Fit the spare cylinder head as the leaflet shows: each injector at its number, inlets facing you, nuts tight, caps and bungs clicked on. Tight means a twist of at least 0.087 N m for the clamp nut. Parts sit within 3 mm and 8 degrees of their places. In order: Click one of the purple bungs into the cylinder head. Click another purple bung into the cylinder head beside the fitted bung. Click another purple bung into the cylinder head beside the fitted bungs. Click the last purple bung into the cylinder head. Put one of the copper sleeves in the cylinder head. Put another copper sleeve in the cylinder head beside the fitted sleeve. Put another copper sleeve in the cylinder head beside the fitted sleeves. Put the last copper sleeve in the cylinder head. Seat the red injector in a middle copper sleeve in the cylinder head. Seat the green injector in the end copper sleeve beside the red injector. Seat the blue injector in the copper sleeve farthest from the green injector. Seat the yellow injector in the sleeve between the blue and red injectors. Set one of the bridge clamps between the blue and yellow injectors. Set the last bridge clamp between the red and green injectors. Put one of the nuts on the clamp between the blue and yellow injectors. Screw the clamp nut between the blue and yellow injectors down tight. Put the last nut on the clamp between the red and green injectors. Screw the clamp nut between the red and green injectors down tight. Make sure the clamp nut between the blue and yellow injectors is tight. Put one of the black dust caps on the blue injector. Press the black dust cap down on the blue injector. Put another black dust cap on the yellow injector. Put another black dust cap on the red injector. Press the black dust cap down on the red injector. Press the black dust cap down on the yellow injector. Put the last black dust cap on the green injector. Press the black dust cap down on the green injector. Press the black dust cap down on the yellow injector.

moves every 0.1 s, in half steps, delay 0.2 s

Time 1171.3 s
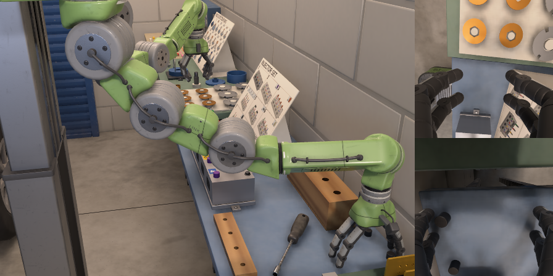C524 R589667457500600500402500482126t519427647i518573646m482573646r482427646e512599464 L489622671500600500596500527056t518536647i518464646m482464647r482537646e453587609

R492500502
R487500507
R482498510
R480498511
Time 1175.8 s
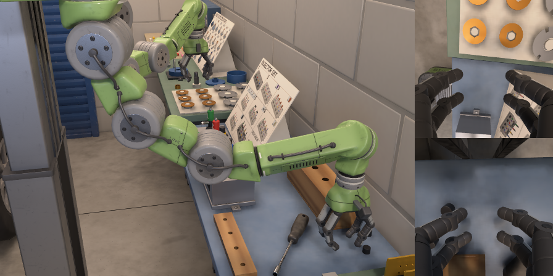C524 R577662465500600500402500480039t519471646i518527646m482526646r482474646e500608468 L489622671500600500596500527056t518536647i518464646m482464647r482537646e453587609

R504482499500466500500
R510490500500464500500
R516496500500464500500
R519498502500462500500
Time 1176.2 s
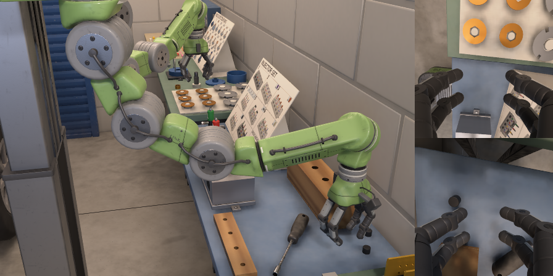C524 R578658465500600500408500460042t519471646i518529646m482528646r482472646e501606468 L489622671500600500596500527056t518536647i518464646m482464647r482537646e453587609

R517498502500462500500
R519498502500462500500
R521500502502462500500
R523500503502462498500
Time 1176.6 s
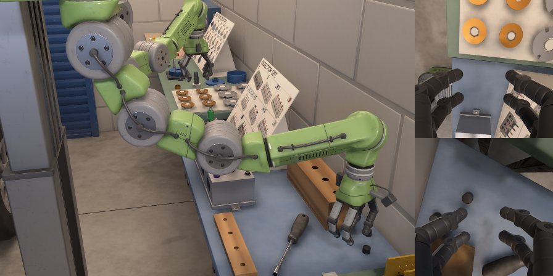C524 R582658466500600500423499436042t519471646i518529646m482528646r482472646e505603468 L489622671500600500596500527056t518536647i518464646m482464647r482537646e453587609

R523500503500466498500
R515498501500480498500
hold
hold
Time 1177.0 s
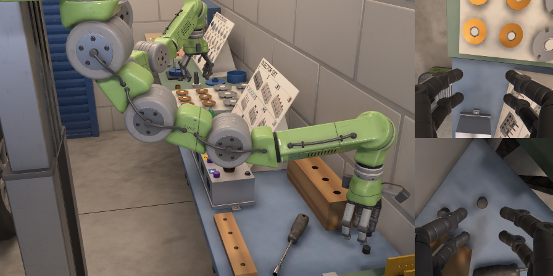C524 R587658467500600500442500418042t519471646i518529646m482529646r482472646e510598468 L489622671500600500596500527056t518536647i518464646m482464647r482537646e453587609

R498498498500500500500
R498498498
hold
R498502498t500502500i500498500m500498500r500502500
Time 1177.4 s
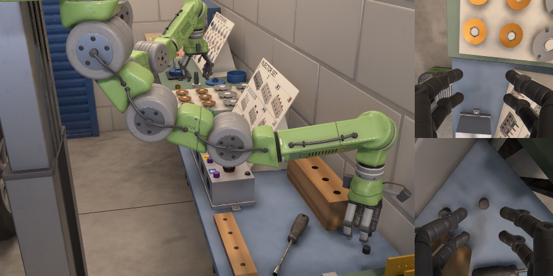C524 R588658467500600500443500418042t519471646i518529646m482529646r482472646e510598468 L488622671500600500596500527056t518536647i518464646m482464647r482537646e453587609

R498522498t500508500i500492500m500492500r500508500
R498544498t500511500i500488500m500489500r500511500
R498548498t500511500i500488500m500489500r500511500
R498536498t500511500i500488500m500489500r500511500
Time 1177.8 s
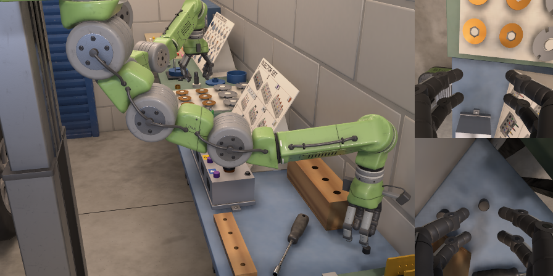C524 R588663467500600500443500418029t519478646i518523647m482523646r482478646e510599468 L489622671500600500596500527056t518536647i518464646m482464647r482537646e453587609

R498520498t500502499i500497499m500498499r500502499
Rt500504498i500493497m500493497r500507497
Rt500505498i500491496m500493497r500507497
R498498498t500506498
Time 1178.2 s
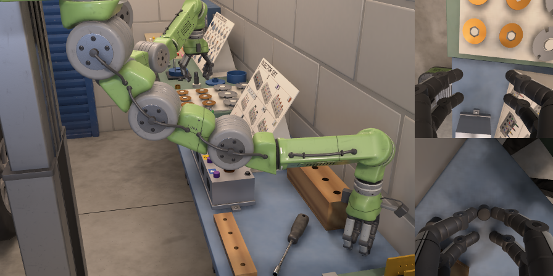C524 R588668467500600500443500418015t519485646i518516647m482515646r482485646e511600468 L489622671500600500596500527056t518536647i518464646m482464647r482537646e453587609

hold
Rt500506498i500491498m500497500r500503500
Rm500498500r500502500
Rt500507498
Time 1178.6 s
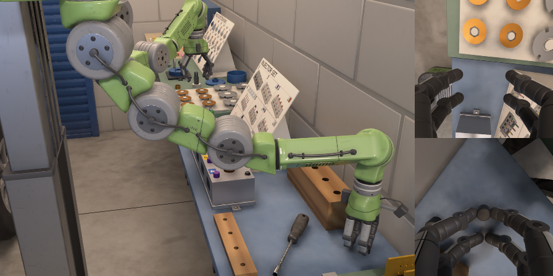C524 R588668467500600500443500418013t519485646i518515646m482508643r482492643e510600468 L489622671500600500596500527056t518536647i518464646m482464647r482537646e453587609

hold
R498496498
R496480501
R493460506
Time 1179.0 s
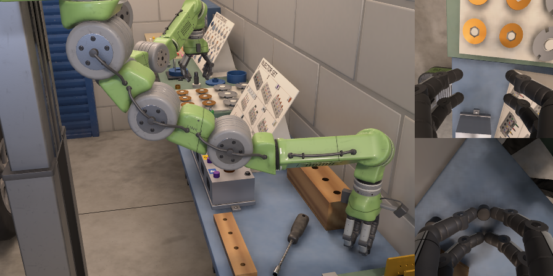C524 R588668467500600500443500418013t519486646i518515647m482507644r482493644e510600468 L489622671500600500596500527056t518536647i518464646m482464647r482537646e453587609

R482438518
R470422531
R462414543
R460414550
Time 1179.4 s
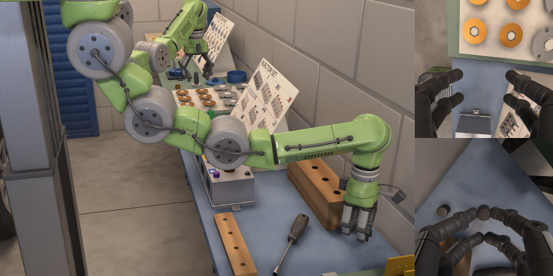C524 R585658470501600500443500418013t519486646i518515647m482507644r482493644e508600469 L489622671500600500596500527056t518536647i518464646m482464647r482537646e453587609

R461414554
R467412554
R478410558
R489410562
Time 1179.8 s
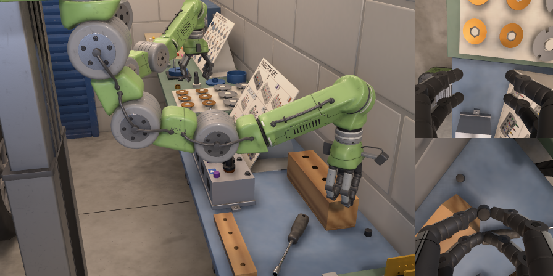C524 R578640480502600500443501418013t519486646i518515647m482507644r482493644e503598473 L488622671500600500596500527056t518536647i518464646m482464647r482537646e453587609

R498412564
R504414565
R505414569
R503418571
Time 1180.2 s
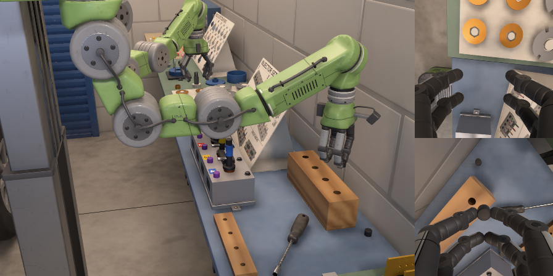C524 R576621494501600500443500418013t519486646i518515647m482507644r482493644e504587479 L489622671500600500596500527056t518536647i518464646m482464647r482537646e453587609

R492426575
R481434580 L497498497
R468452587
R456468590
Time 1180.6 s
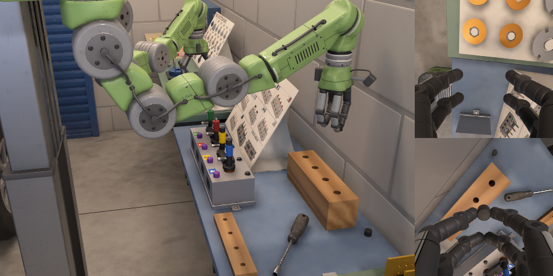C524 R576605510500600499443500418013t519486646i518515647m482507644r482493644e507572487 L489622671500600500596500527056t518536647i518464646m482464647r482537646e453587609

R449484591
R447492592
R442498589
R437502586e472496539 Le502502502
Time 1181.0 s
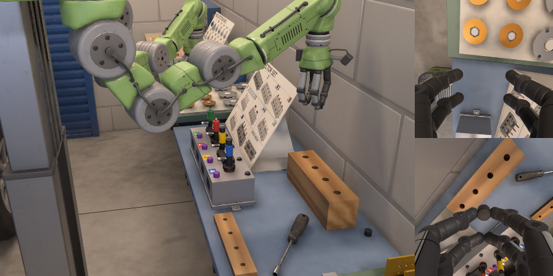C524 R566599533501600499443500418013t519486646i518515647m482507644r482493644e502564499 L488622671500600500596500527056t518536647i518464646m482464647r482537646e453587608

R433506585
R430508579
R424512572
R421518567t500506498i500490496
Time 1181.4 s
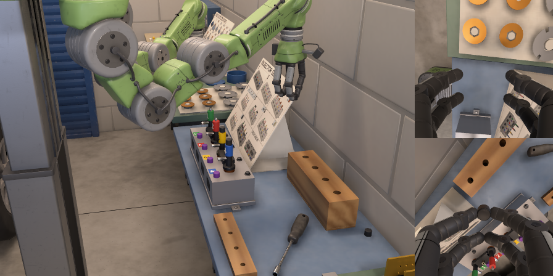C524 R552600551501600499443500418013t519486646i518515647m482507644r482493644e495565507 L489622671500600500596500527056t518536647i518464646m482464647r482537646e453587608

R415524560
R411530553
R410534547
R410536545
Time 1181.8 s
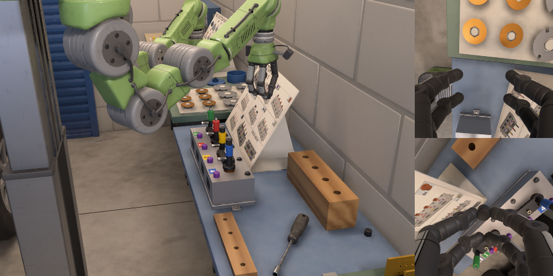C524 R534605565501600500443500418013t519486646i518515646m482507644r482493644e485571512 L489622671500600500596500527056t518536647i518464646m482464647r482537646e453587608

R407538541
R405538535
R410538530
R417534525
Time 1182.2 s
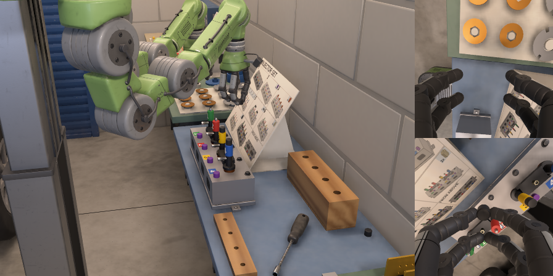C524 R517612574501600500443500418013t519486646i518514646m482507644r482493644e478577514 L488622671500600500596500527056t518536647i518464646m482464647r482537646e453587608

R434528515
R452520507
R476510501
hold
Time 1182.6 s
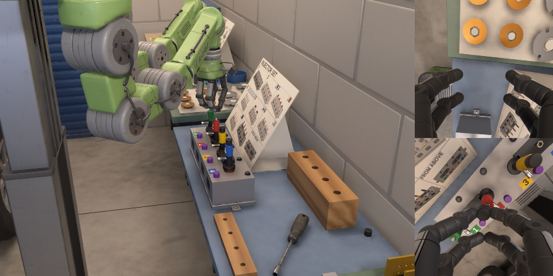C524 R501620579501600500443500418013t519486646i518514646m482507644r482493644e469585514 L488622671500600500596500527056t518536647i518464646m482464647r482537646e453587608

hold
R499498496
R497498497
R501502494
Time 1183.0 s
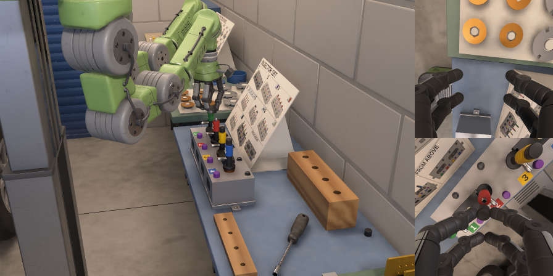C524 R500620579500600500443500418013t519486646i518514646m482507644r482493644e469586514 L489622671500600500596500527056t518536647i518464646m482464647r482537646e453587608

R506508490
R508512490e503506497
R507512492e503504497
R503510495e502504500
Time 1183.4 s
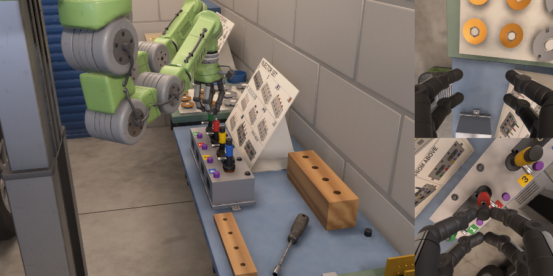C524 R501622578500600500443500418013t519486646i518514646m482507644r482493644e469586513 L488622671500600500596500527056t518536647i518464646m482464647r482537646e453587608

R499512496e500504500
R499510496e500504500
R497510497e500504500
R497510497e500502500
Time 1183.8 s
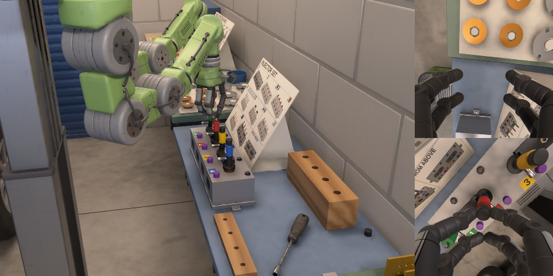C524 R502625577500600500443500418013t519486646i518514646m482507644r482493644e469587512 L489622671500600500596500527056t518536647i518464646m482464647r482537646e453587608

R500508498e500500500
R500506498e500498502
Re500496498 Le500502502
R497504497
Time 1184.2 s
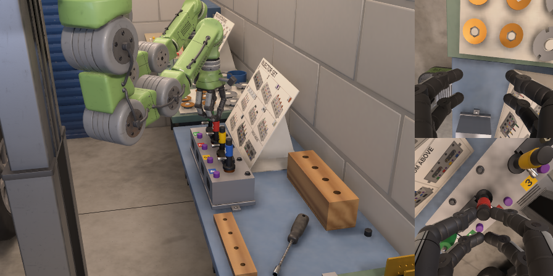C524 R502626577500600500443500418013t519486646i518515646m482507644r482493644e469588512 L488622671500600500596500527056t518536647i518464646m482464647r482537646e453587608

hold
hold
hold
Rt500503499i500496499
Rt500499500i500499500m500499500r500501500
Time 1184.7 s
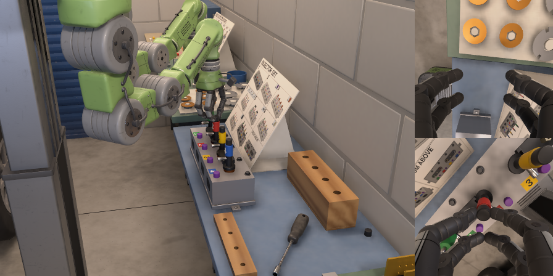C524 R502627577501600500443500418012t519486646i518514646m482507644r482493644e468587511 L489622671500600500596500527056t518536647i518464646m482464647r482537646e453587609

Ri500501500m500501500r500499500
Rt500498500i500502500m500502500r500498500
R500500498t500498500i500502500m500503500r500497500
Rt500497500i500503500m500504500r500496500
Rt500492500i500509500m500512501r500488501
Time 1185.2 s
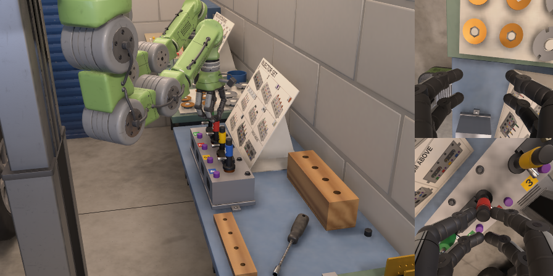C524 R502627577500600500443500418015t519484646i518516646m482508644r482492644e468588511 L489622671500600500596500527056t518536647i518464646m482464647r482537646e453587609

Rt500489500i500512500m500517502r500483502
Rm500515502r500484502
Rm500510502
Rt500498500m500505501r500495501
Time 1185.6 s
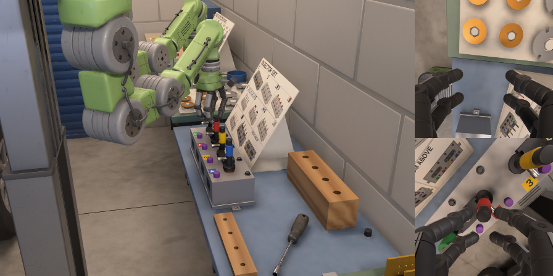C524 R502627577500600500443500418030t519476647i518523646m482518645r482482645e468588511 L489622671500600500596500527056t518536647i518464646m482464647r482537646e453587608

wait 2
Rm500501500r500499500
R497496497
hold
R498496498
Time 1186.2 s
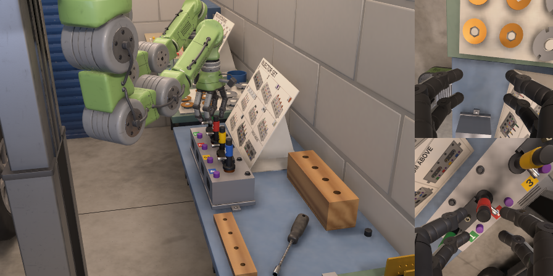C524 R502627577500600500443500418041t519471647i518529646m482528646r482472646e468588511 L489622671500600500596500527056t518536647i518464646m482464647r482537646e453587608

R500494498
R500486498
R497480497
R498478498
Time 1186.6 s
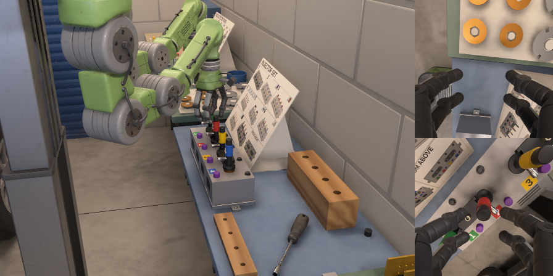C524 R502626577500600500443500418041t519471647i518529646m482529646r482471646e468587512 L489622671500600500596500527056t518536647i518464646m482464647r482537646e453587608

R500480500
R502486502
hold
hold
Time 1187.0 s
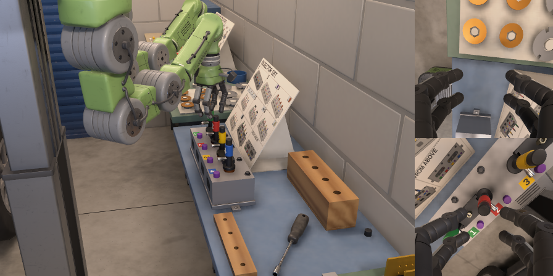C524 R502622578500600500443500418042t519471647i518529646m482529646r482471646e469584512 L488622671500600500596500527056t518536647i518464646m482464647r482537646e453587608

hold
R497498497
R500498502
R507498511
R512498518
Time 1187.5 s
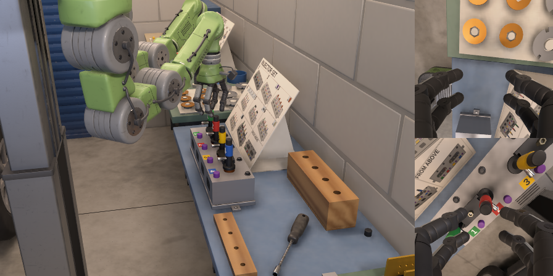C524 R502622578500600500443500418042t519471647i518529646m482529646r482471646e469583512 L489622671500600500596500527056t518536647i518464646m482464647r482537646e453587608

R515498519
R512500516
R506502509
R500506502
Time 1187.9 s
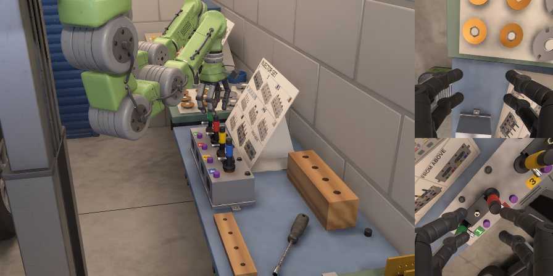C524 R505622582500600499443500418042t519471647i518529646m482529646r482471646e471582516 L489622671500600500596500527056t518536647i518464646m482464647r482537646e453587608

R498508498
R497512497
R497516497i500500501
R497520497
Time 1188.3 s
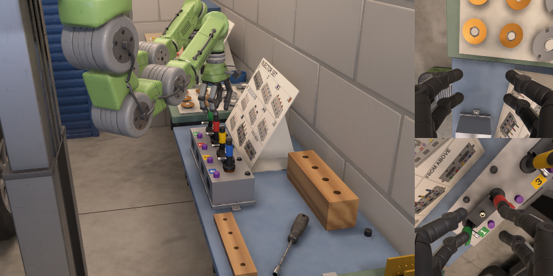C524 R506623583500600500443500418042t519471647i518529646m482529646r482471646e472583518 L488622671500600500596500527056t518536647i518464646m482464647r482537646e453587608

R497524497
R499524496i500501503
hold
Ri500501504
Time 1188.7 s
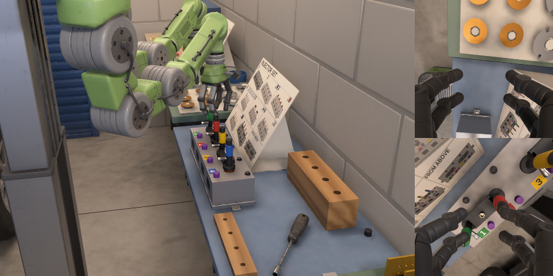C524 R506623583501600499443500418041t519471647i518529644m482529646r482471646e472583518 L488622671501600500596500527056t518536647i518464646m482464647r482537646e453587609

hold
Ri500501505
R499516496
R500506498
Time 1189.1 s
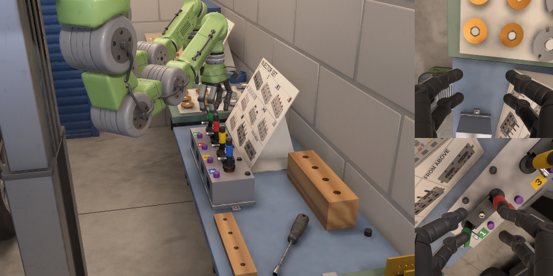C524 R506623583501600499443499418041t519471647i518529645m482529646r482471646e472583518 L488622671501600500596500527056t518536647i518464646m482464647r482537646e453587609

R499498496i500502504
R499490494
R502486479
R505486456i500501499
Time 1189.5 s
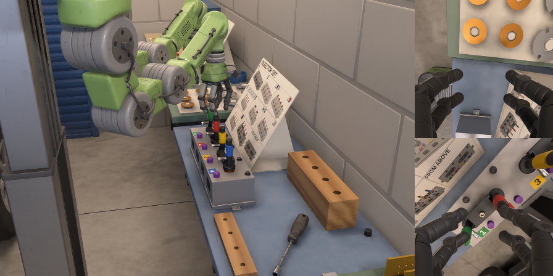C524 R506622583500600499443499418042t519471647i518529649m482529646r482471646e472582518 L489622672500600500596500527056t518536647i518464646m482464647r482537646e453587609

R506490435i500499497
R509494422
R511500422
R511504430
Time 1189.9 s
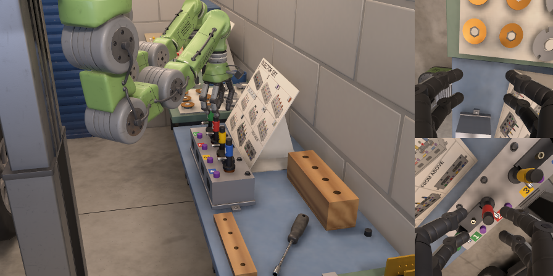C524 R507620574501600500443501418042t519471647i518529648m482529646r482471646e471582511 L488622671500600500596500527056t518536647i518464646m482464647r482537646e453587608

R510508451e493498467
R504510472
R499514488
R499514494
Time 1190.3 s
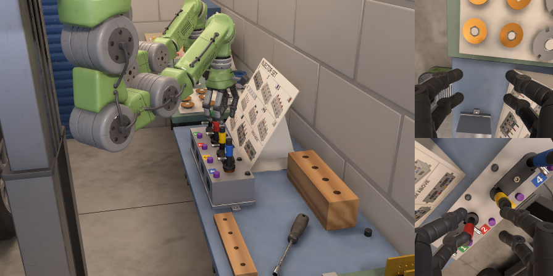C524 R510621561500600500443501418042t519471647i518529647m482529646r482471646e468584500 L489622671500600500596500527056t518536647i518464646m482464647r482537646e453587609

R499512496
R499518496
R499522496
R499524496
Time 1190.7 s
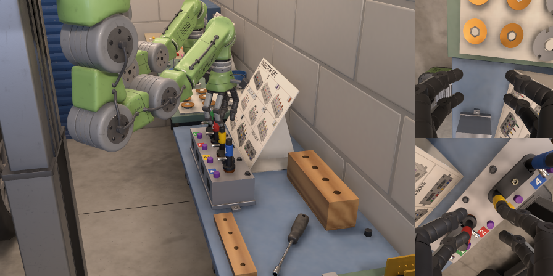C524 R509623560501600500443500418041t519471647i518529645m482529646r482471646e468584500 L488622671501600500596500527056t518536647i518464646m482464647r482537646e453587609

R500524498i500501503
R500524498i500501504
Ri500501505
hold
